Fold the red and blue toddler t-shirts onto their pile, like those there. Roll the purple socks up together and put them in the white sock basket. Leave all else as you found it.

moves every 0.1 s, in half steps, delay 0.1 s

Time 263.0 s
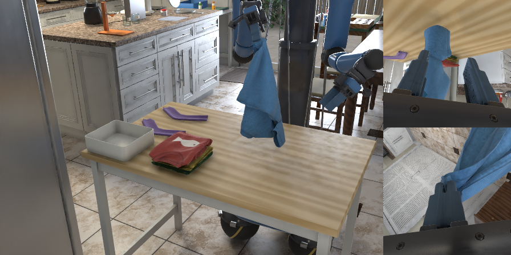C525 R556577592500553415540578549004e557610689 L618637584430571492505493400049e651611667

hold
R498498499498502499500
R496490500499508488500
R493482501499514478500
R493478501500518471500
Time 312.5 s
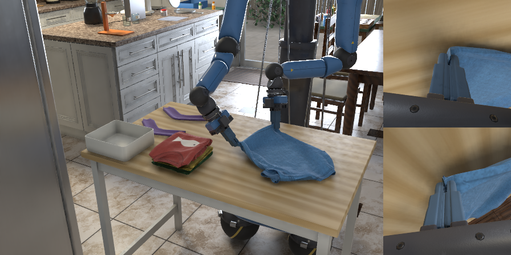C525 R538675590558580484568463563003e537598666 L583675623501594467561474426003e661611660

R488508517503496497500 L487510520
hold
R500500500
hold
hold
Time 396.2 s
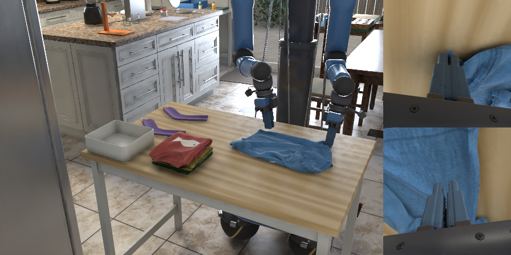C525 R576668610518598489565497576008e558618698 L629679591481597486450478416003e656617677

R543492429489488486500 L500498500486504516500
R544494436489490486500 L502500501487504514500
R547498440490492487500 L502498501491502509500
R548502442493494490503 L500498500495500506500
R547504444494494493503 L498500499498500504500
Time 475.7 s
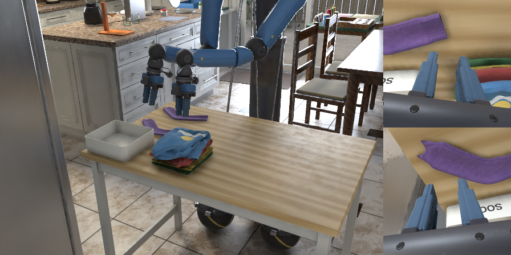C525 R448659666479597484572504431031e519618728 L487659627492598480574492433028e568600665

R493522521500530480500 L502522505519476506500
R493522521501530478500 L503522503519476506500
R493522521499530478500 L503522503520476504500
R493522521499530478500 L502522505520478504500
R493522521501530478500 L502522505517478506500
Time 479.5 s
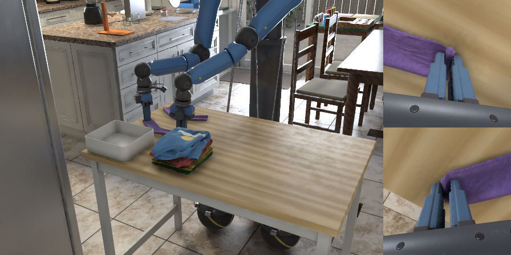C525 R445682674502600493528493404014e509617723 L485682631492600502594509468010e556587656

R502502496
R502502495500500500497 L497502501500500500497
R502502495
R502502496 L497502501
R502502496 L497502501
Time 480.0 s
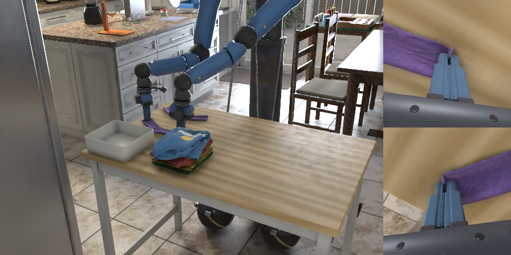C525 R445681672502600493528493404003e509616722 L484681631491600502594509468003e555586656

R502504495 L497502501
R502502495 L497502501
R502502495 L497502501
hold
hold
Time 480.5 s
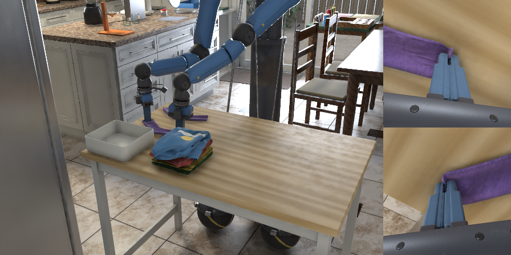C525 R446681671502600494528493404003e509616722 L483681631491600502594509468003e553583656

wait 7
R500490500498500499500 L498492499502500501500
R500478500495500498500 L500480500503500503500
R500472500495500498500 L502472501502500505500
R501466503494500499500 L503466503501500507500
R503464503492500499500 L503462503503500508500
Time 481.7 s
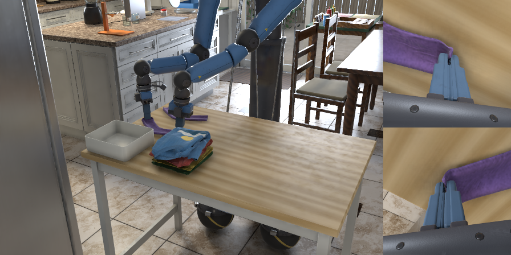C525 R445678671503600491528490404003e509617722 L483678631489599503594511468002e559590657

R503464503490500498500 L503464503503500508500
R501468503491500496500 L501468503503500508500
R500472504491500496500 L503472503502500505500
R503474503493498497500 L503474503502500505500
R506476507492498499500 L503476508503498508500
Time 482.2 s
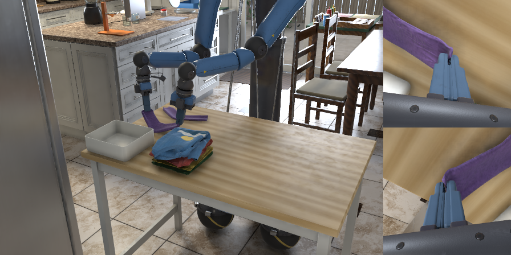C525 R446668672505598482527481406003e511617724 L484669632482598506593519468002e567598660

R506478511492498499500 L508478512503498508500
R510478517493498497500 L512478518503498508500
R513478521493498497500 L515478524503498508500
R515480524493498497500 L518480528501498507500
R516482527495498498500 L521482531501498507500
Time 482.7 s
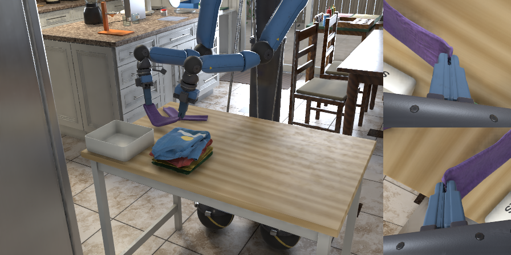C525 R448662676508597475529474408003e513618727 L486662636475596508592526471002e575604663

R517484530495498498500 L521484536503496508500
R518484532493498497500 L523486537504498506500
R520486533492498499500 L523486537504498506500
R520490533492498499500 L523488537503498508500
R519494530493498497500 L523494537501498507500
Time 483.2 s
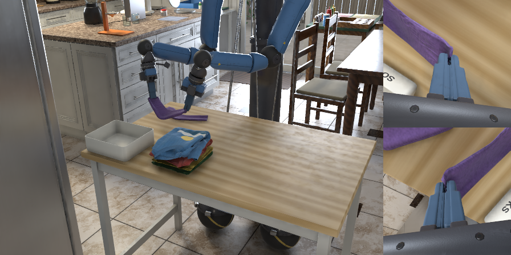C525 R453658684510594469530467410003e520618731 L492658646469594509591533473002e585611669

R517496530495496498500 L522496534501498507500
R516498527495496498500 L519498530503496508500
R515500526493498497500 L519500530503496508500
R516500527493498497500 L519502530501498507500
R516500527495496498500 L519500530501498507500
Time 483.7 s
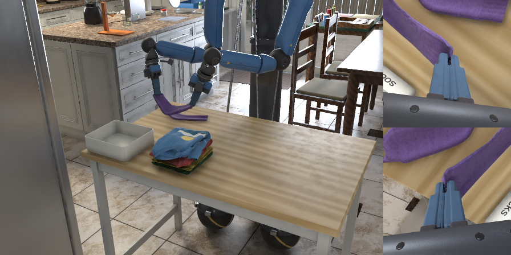C525 R458657692514592463531460414003e526619734 L498657655462592510589540477002e596615674

R516500527495496498500 L519500530503496508500
R516502527493496497500 L519502530503496508500
R516502527493496497500 L521502531501498507500
R516502527495498498500 L521502531501498507500
R516504527495498498500 L520504533501496507500
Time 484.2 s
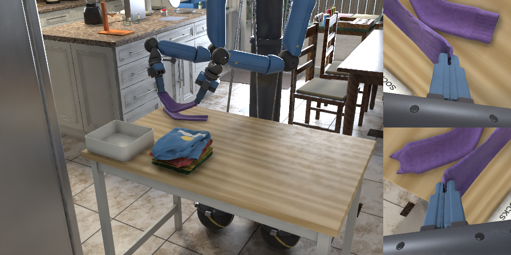C525 R462657699517589457533454418003e530618734 L504657663455589510586546480002e606618678

R515504524495496498500 L517506530502496505500
R509502515 L511502516
L503500503501500503500
hold
hold
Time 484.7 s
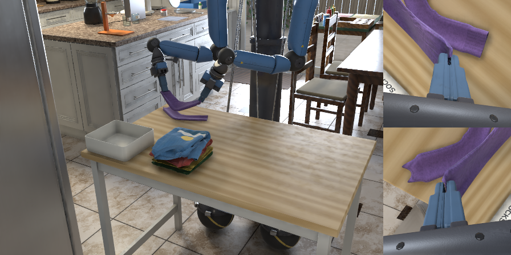C525 R465658704519587454534450420003e533618734 L507658669451587510585550482002e613618681

hold
hold
hold
R501500503
hold
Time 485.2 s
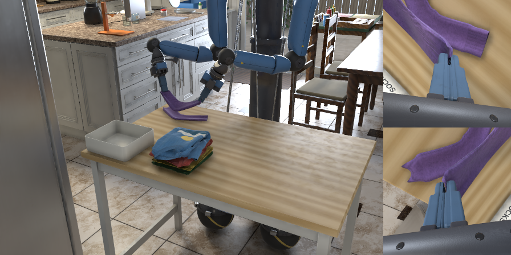C525 R465658704520587455534451420003e533618734 L507658669451587510585550482002e613618681

hold
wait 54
R498498499 L498500499
R495498498 L495500498 B498502500
R489500495 L488500497 B495504500
R485500493 L486500496 B493506500
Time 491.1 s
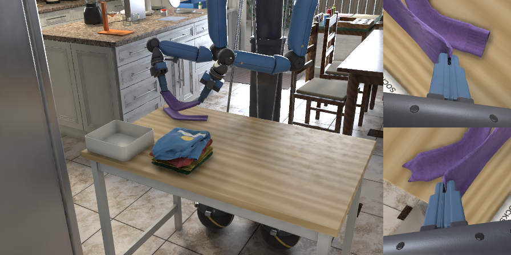C525 R465658704520587455534451420003e533618734 L507658669451587510585550482002e613618681

R483498494 L483498494 B492507500
R479498493 L480498491 B491508500
R475498491 L476498489 B490509500
R472500490 L472498490 B489509500
R473500488 L474500490 B489509500
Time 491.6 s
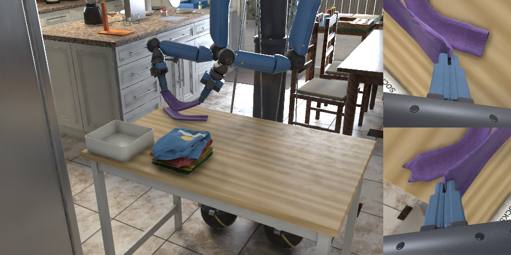C525 R465658704520587455534451420003e533619736 L507658669451587510585550482002e613618681

R474498490 L475498491 B490509500
R477498492 L475498491 B490509500
R480500491 L478500490 B491508500
R482500492 L482500492 B492507500
R483500494 L485500493 B494506500
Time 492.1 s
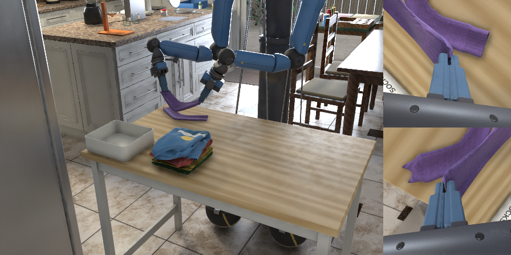C525 R466658704520587455534451420003e533618738 L507658669451587510585550482002e613616682

R488500497 L489500495 B496504500
hold
hold
hold
hold
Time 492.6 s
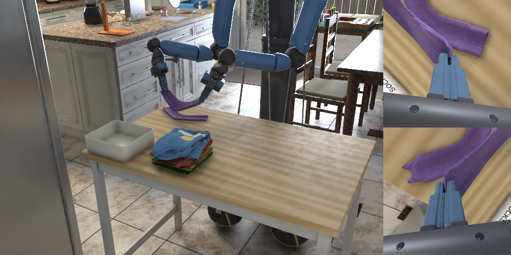C525 R466658704520587455534451420003e533618738 L508658669451587510585550482002e613616682

hold
R501508498504500502500 L500508500501500503500
R499516497509500504500 L501516498
R499520497511500505500 L501520498500500504500
R499520497511500505500 L499520497502500505500
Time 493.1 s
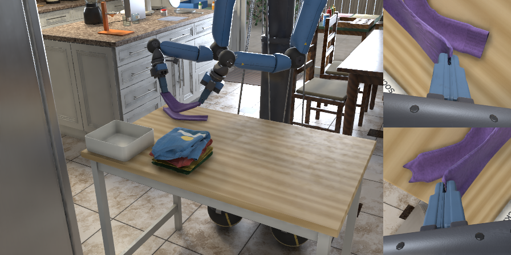C525 R465660704518589458535454418003e533618738 L507660669450586510584551482002e614616682

R501520498511500505500 L501520498502500505500
R500520500511500505500 L500520500500500504500
R501522503515500507500 L501520503501500507500
R504522506518500508500 L504520506502500510500
R506522507520500509500 L505522509502500510500
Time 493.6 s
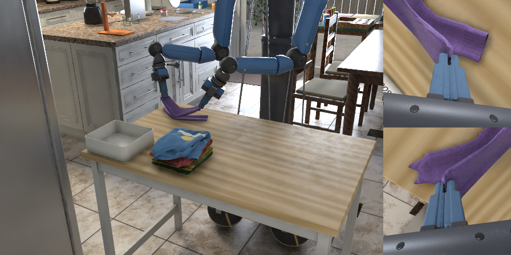C525 R465666704514594468537465414003e535618738 L507666668446583511581555483002e616616683

R505522509519500511500 L504520511500500509500
R505522509518500508500 L507520510500500509500
R505522509518500508500 L505518509502500510500
R503520508520500509500 L504518506502500510500
R502520505522500510500 L503518503503500508500
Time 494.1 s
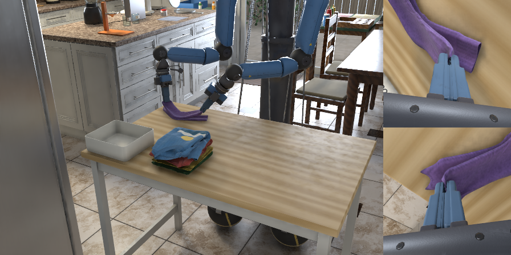C525 R467672706506599486539485409003e539619739 L509671671439578513576562484002e621617684

R503520503522500510500 L503516503502500510500
R503520503522500510500 L503514503502500510500
R503518503522500510500 L503514503502500510500
R501516503522500510500 L501512503500500509500
R502510501513500506500
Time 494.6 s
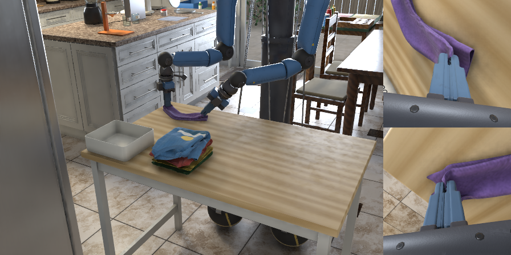C525 R467677707497600507539508408003e540619739 L509676672432572514571569485002e624618685

hold
L500498500502500501500
hold
hold
hold
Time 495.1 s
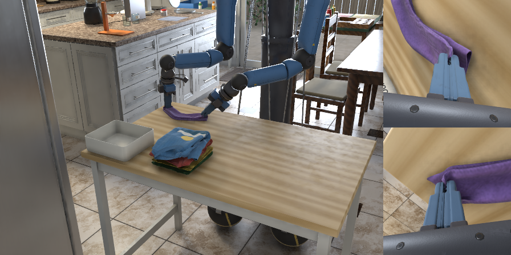C525 R467679707494599512539514409003e540619739 L509677672431571515569571485002e625618685

hold
hold
R502500501
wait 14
R500506500
R500512500500500500505 L500500500500500500510
R499508502 L498498499500500500506
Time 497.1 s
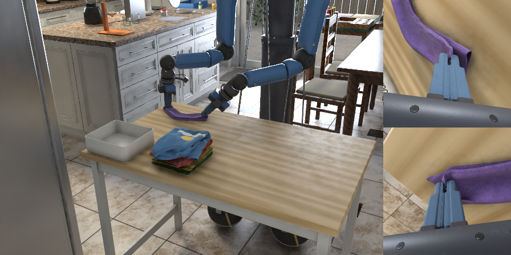C525 R467679707494599512539514409003e540619739 L509677672431571515569571485002e625618685

R498502504500500500509 L497496501500500500512
R498500505 L497494503
R498500505500500500515 L495494502500500500512
R500500504 L496496500
R499502506501500498510 L496496500
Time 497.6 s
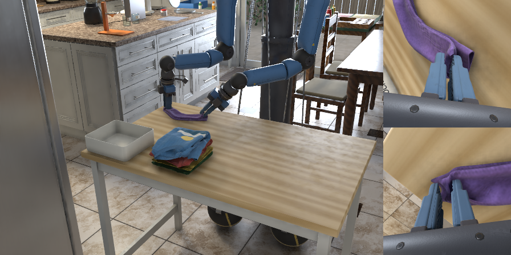C525 R467680708494599512539514409018e540619739 L509676672431571515569571485012e625618685

R497502507
R496502509498500499510
R495500511496500498500
R496502509495502498500 L503500499
R497502507 L514498498
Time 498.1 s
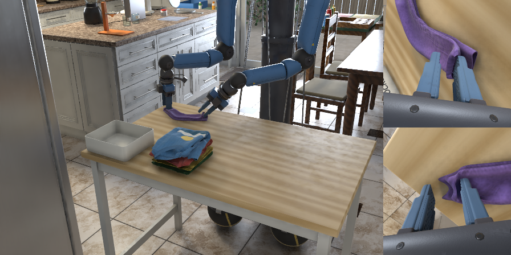C525 R466680710495599511539512409038e540619739 L508675672431571515569571485022e624618685

R498502504496500498500 L527498494
L534496493
R502502501496500498500 L533494495
R502502501495500498500 L526480496
R500502500495500498500 L518468495
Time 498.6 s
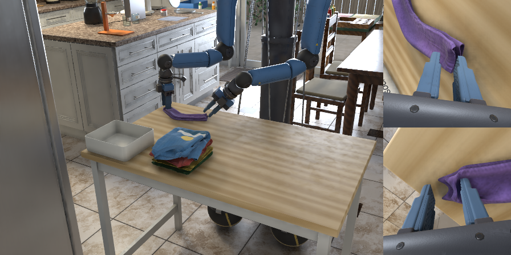C525 R466680711497600507539507408038e540619739 L515674671431571515569571485022e630618686

R500502500495500498500 L515462496
R500502500495500498500 L514462498
R500502500495500498500 L514460498
R500500500495500498500 L514460498
R500500500495500498500 L514460498
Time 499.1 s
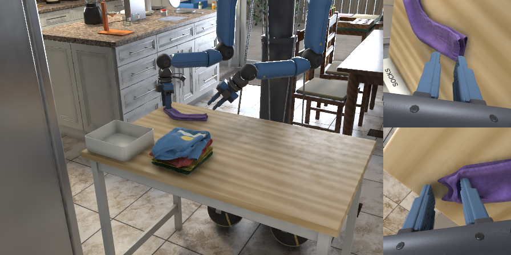C525 R466681711500600501539501408038e541619739 L519664670431571515569571485022e635619688

R500502500495500498500 L512464497
R500502500496500498500 L507478499
R500500500
L500500500
hold
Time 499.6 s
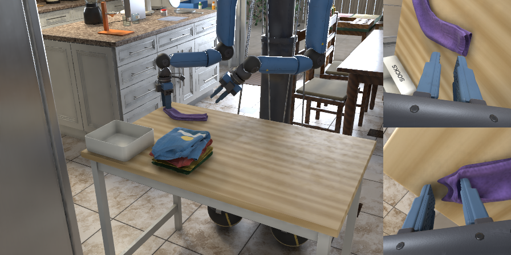C525 R466681711501600497539497408038e540619739 L522657669431571515569571485022e637619689

hold
hold
R500500500495500498500
R500502500491500496500
R500502500491500496500
R501502498491500496500
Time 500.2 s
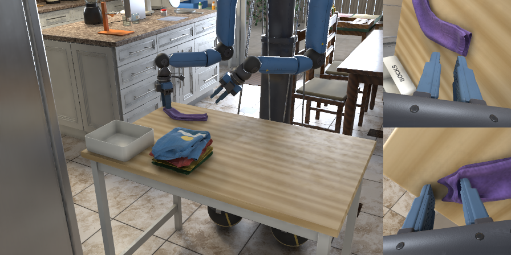C525 R466681711503600493539492408038e540619739 L522657669431571515569571485022e637619689

hold
R500500500498500499500
hold
hold
R500502500500500500493
hold
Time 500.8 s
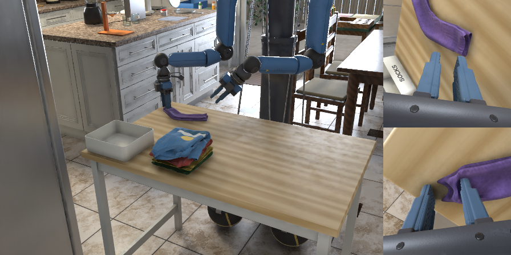C525 R466681711505599489538488408038e540619739 L522657669431571515569571485022e637619689

hold
hold
R501500498498500499495
R502500496496500498500
R502500496496500498495
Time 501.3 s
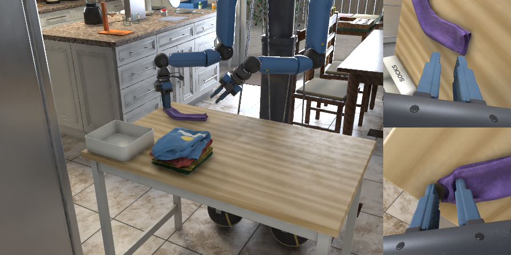C525 R466681711505599488538487409026e540619739 L522657669431571515569571485022e637619689

R502500495496500498500
R502500495496500498493
R502500496496500498500
R502500496495500498496
R502500495
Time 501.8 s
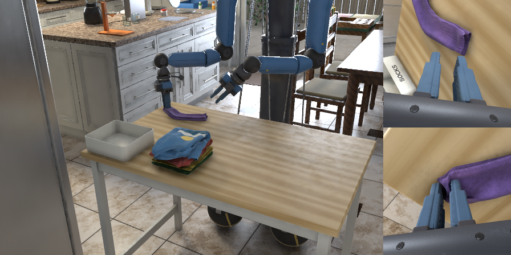C525 R467681709507598484538483409010e540619739 L522657669431571515569571485022e637619689

R502500495496500498497
R502500495495500498500
R502500495495500498495
R502500495
R502500496496500498500
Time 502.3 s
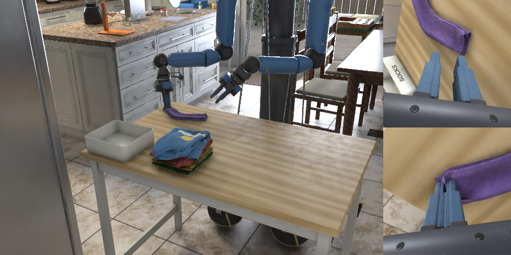C525 R467681708509598480538479410003e539619739 L522657669431571515569571485022e637619689

R502500496
R502500496496500498500
hold
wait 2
R499500502502500501510
R498500504505500502511
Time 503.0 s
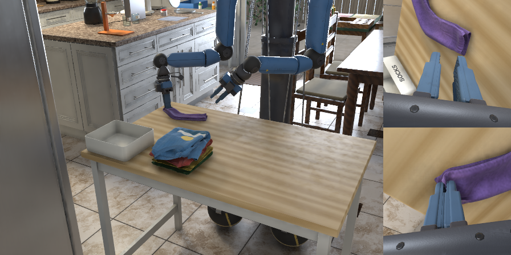C525 R467681707510597478537476410003e539619739 L522657669431571515569571485022e637619689

R498500505505500502500
R498498505505500502518
R498496505505500502500
R498496505505498502513
R497492507507498503500
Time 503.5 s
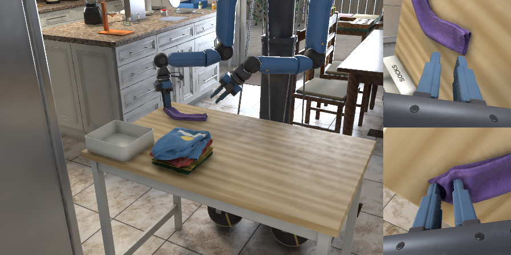C525 R467680709508598483538481409021e540619739 L522657669431571515569571485022e637619689

R496488509511500505513
R497486507511500505500
R499488506509500504500
R500492500509500504500
R503498493507500503500
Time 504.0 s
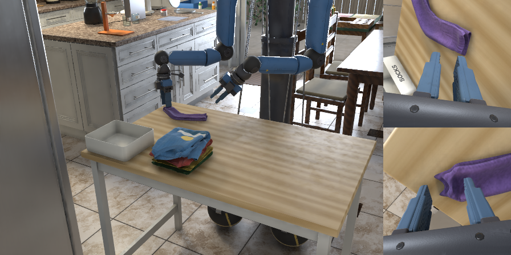C525 R466678710504600491539490408047e540619739 L522657669431571515569571485022e637619689

R507500485505500502500
R509502480505500502500
hold
R502500496
hold
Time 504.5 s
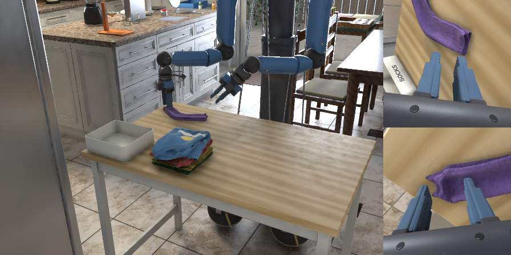C525 R467678707501600497539497408047e541619739 L522657669431571515569571485022e637619689

hold
R497510507
R494520513
R496516509498500499500
R498508504
R500506500
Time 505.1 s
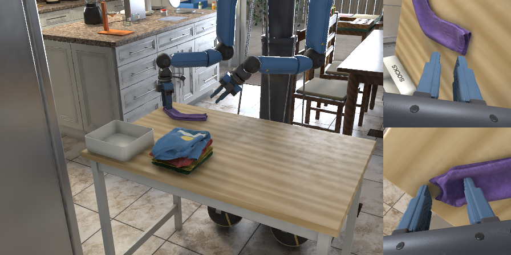C525 R467681709502600496539495408047e540619739 L522657669431571515569571485022e637619689

R500506500
R500506500
R500508500
hold
hold
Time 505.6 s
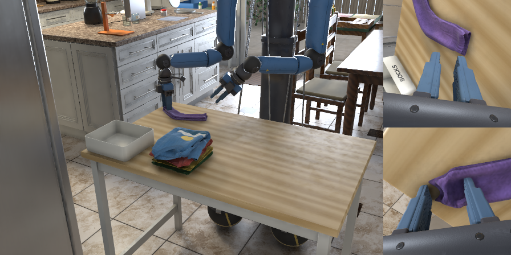C525 R467681709502600496539495408047e540619739 L522657669431571515569571485022e637619689

R501508498500500500494
R504508495500500500488
R505508494
R503508493499500497483
R502508495497500497500
R503508497496500498494
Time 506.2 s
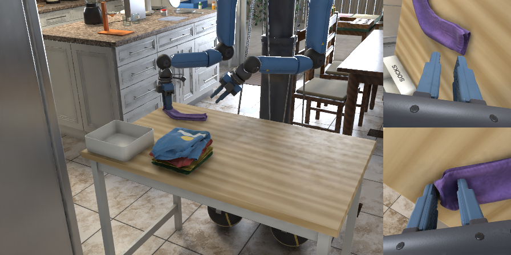C525 R467681707502600494539494408030e540619739 L522657669431571515569571485022e637619689

R503508497
R503508497499500497496
R504508495497500497500
R504508495
hold
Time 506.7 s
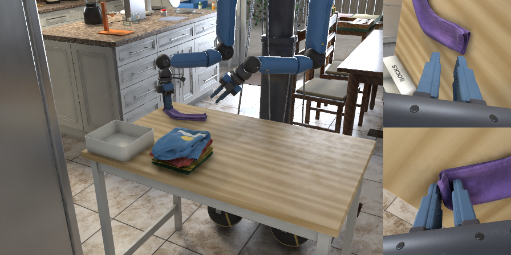C525 R467681706504600491539490408020e540619739 L522657669431571515569571485022e637619689

hold
hold
R503508499500500500494
hold
hold
hold
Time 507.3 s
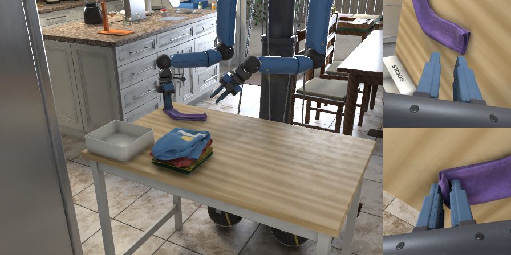C525 R468681706504599490539490409014e540619739 L522657669431571515569571485022e637619689

R500508500501500498496
R501508498
R503506499500500500497
R503506497
hold
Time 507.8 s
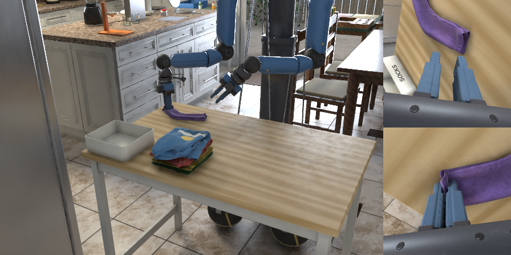C525 R468681705504599490539489409007e540619739 L522657669431571515569571485022e637619689

R503506497
R504506495
R502506495
hold
hold
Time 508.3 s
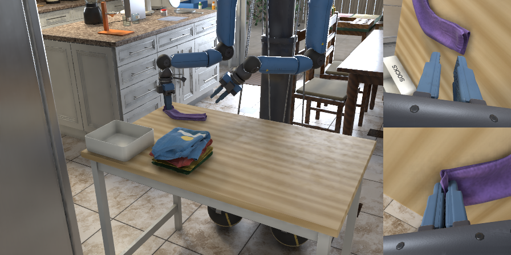C525 R468681704504599490539489409006e540619739 L522657669431571515569571485022e637619689

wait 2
R503500499509500504500
R503494499518500508500
R502490496523500508500
R501486498523500508500
R501486498520500509500
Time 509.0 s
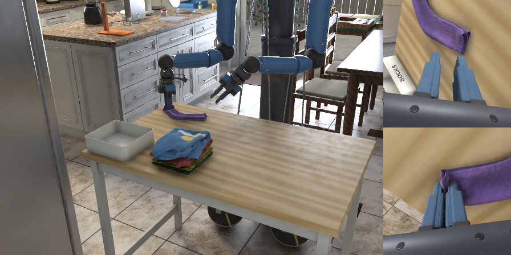C525 R469680704500600501539501408006e540619739 L522657669431571515569571485022e637619689

R501486498520500509500
R502488496520500509500
R502490496522500510500
R502490496522500510500
R502488495520500509500
